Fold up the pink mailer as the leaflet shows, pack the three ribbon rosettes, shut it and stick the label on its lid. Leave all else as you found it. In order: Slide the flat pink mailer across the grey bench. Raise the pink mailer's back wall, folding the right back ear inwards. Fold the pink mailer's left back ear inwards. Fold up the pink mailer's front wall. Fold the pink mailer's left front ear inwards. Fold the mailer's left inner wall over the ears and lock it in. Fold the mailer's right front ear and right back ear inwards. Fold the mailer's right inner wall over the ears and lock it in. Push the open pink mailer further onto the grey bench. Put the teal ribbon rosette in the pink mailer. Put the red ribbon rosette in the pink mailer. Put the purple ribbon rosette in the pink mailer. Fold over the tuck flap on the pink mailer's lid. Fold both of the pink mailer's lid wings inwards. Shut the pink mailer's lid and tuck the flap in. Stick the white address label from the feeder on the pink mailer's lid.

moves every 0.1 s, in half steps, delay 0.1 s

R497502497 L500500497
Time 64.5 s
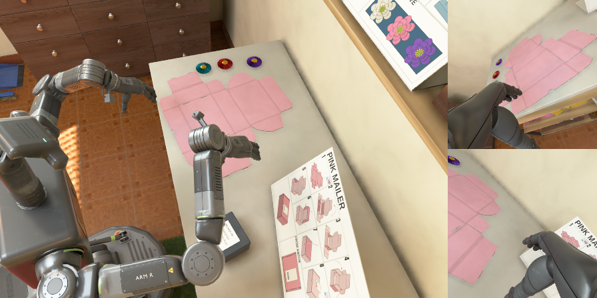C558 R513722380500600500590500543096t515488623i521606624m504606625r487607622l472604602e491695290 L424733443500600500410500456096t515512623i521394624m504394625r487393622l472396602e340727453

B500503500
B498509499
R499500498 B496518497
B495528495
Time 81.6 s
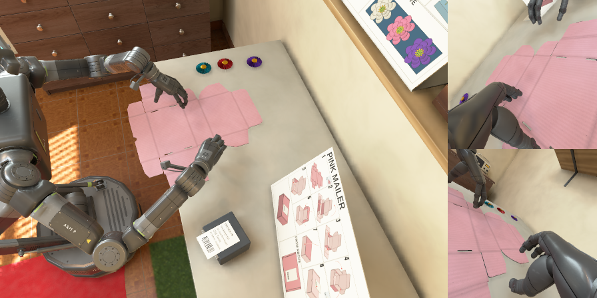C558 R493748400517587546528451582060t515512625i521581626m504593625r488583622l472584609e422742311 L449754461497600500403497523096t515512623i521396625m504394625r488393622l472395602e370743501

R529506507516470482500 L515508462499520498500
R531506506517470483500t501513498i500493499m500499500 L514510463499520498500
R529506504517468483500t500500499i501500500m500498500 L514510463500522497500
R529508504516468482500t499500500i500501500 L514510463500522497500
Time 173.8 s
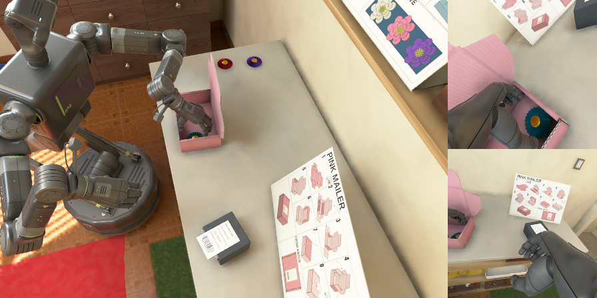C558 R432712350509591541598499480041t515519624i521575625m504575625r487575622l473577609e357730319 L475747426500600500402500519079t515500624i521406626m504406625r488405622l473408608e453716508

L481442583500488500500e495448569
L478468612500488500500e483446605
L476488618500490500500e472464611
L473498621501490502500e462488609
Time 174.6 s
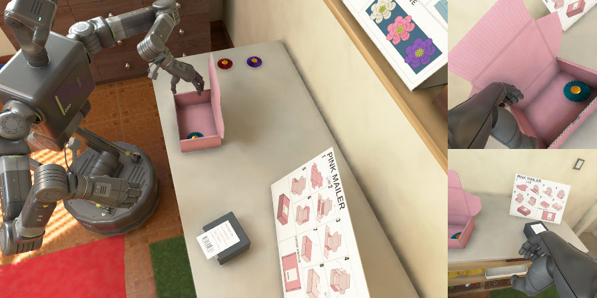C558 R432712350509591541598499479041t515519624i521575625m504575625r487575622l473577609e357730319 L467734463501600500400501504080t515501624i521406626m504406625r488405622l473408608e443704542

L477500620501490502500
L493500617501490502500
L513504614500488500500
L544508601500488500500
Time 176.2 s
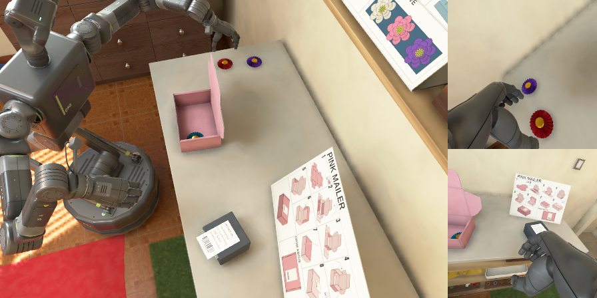C558 R433712350509591541598499479041t515519624i521575625m504575625r487575622l473577609e357730319 L505741532500600500403500476080t515501624i521406626m504406625r488405622l473408608e415706570

hold
hold
hold
hold
L496494501
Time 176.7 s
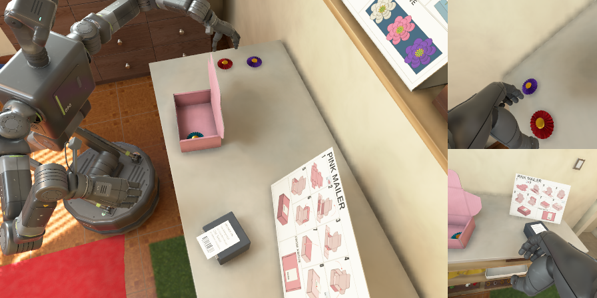C558 R433712350509591541598499479041t515519624i521575625m504575625r487575622l473577609e357730319 L505741532500600500403500476080t515501624i521406626m504406625r488405622l473408608e416707570

hold
hold
hold
L498532501
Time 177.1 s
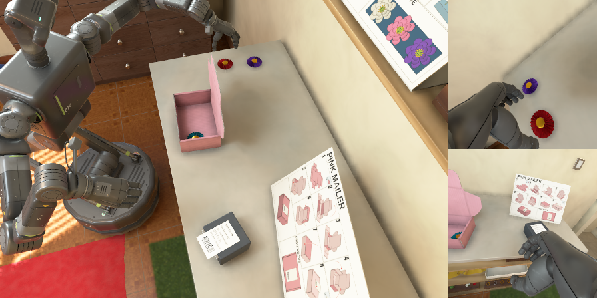C558 R432712350509591541598499479041t515519624i521575625m504575625r487575622l473577609e357730319 L504741532500600500403500476080t515501624i521406626m504406625r488405622l473408608e415706570

L498568504
L497592505
L497588503
L497570503
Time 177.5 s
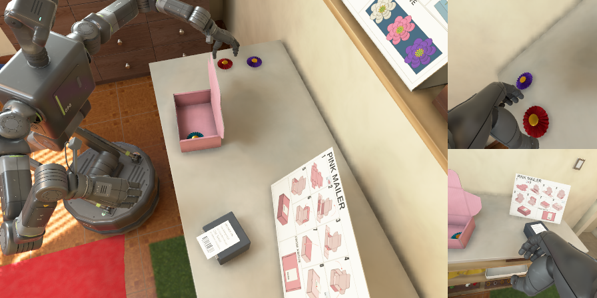C558 R433712350509591541598499479041t515519624i521575625m504575625r487575622l473577609e357730319 L505755533500600500403500476080t515501624i521406626m504406625r488405622l473408608e414708570

L497550500
L497526500
hold
hold
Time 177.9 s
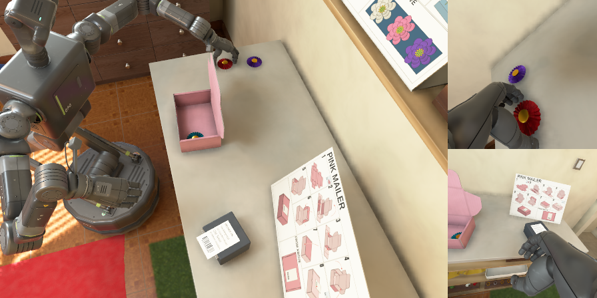C558 R433712350509591541598499479041t515519624i521575625m504575625r487575622l473577609e357730319 L504764533500600500403500476080t515501624i521406626m504406625r488405622l473408608e414710570

Lt500497500i500502500m500503500r500502500l499504501
Lt500492500i500508500m500508500r500508500l499510501
Lt500488500i500511500m500512500r500511500l499512501
Lt500489500i500511500m500512500r500511500
Lt500501500i500502500m500501500r500507500l500499499
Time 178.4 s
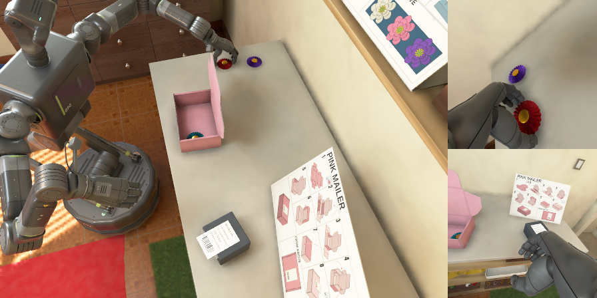C558 R433712350509591541598499479041t515519624i521575625m504575625r487575622l473577609e357730319 L504764533500600500403500476065t515494624i521414626m504414626r488414622l472420610e414710570

Lt500496500r500503500l500495500
Lt500493500
Lt500492500m500501500l500499500
Li500503500m500503499r500501500l500502500
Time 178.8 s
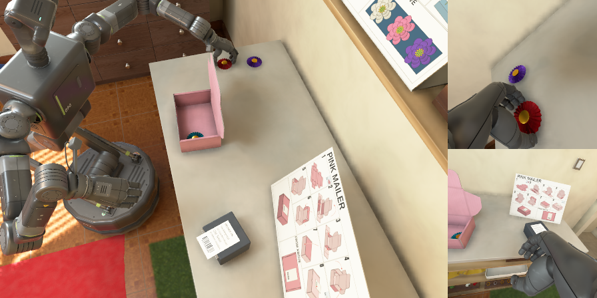C558 R433712350509591541598499479041t515519624i521575625m504575625r487575622l473577609e357730319 L504764533500600500403500476065t515493624i521413626m504413626r488418622l472416610e414710570

Lm500504499
Li499504500
L499490498r500501500
L497478500
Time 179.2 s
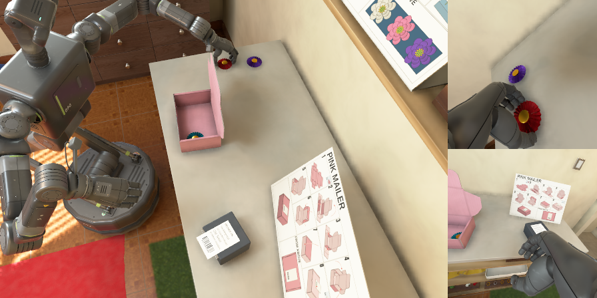C558 R433712350509591541598499479041t515519624i521575625m504575625r487575622l473577609e357730319 L504764533500600500403500476063t515493624i521414626m504414625r488419622l472418609e414710570

L499456498e497488503
L498444501e497486503
L498456501e498490501
Le500498500
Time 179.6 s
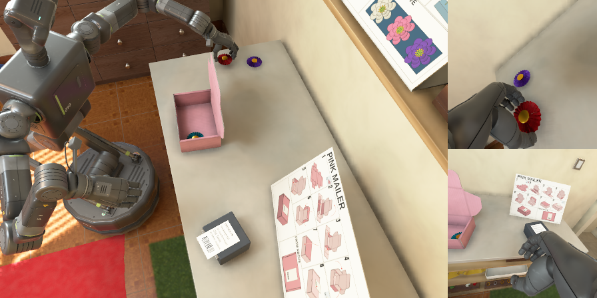C558 R432712350509591541598499479041t515519624i521575625m504575625r487575622l473577609e357729319 L504756533500600500403500476063t515492624i521415626m504415625r488420622l472418609e414708571

L499496498
hold
hold
L482462484500496500500
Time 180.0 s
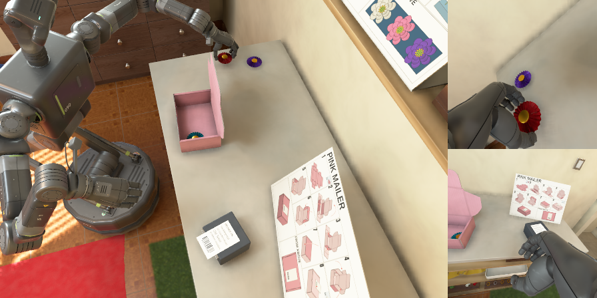C558 R433712350509591541598499479041t515519624i521575625m504575625r487575622l473577609e357729319 L504755533500600500403500476062t515492624i521415626m504415625r488420622l472418609e414708571

L461432465500492500500
L436428441499490498500
L422454427500490500500
L414470421500492500500
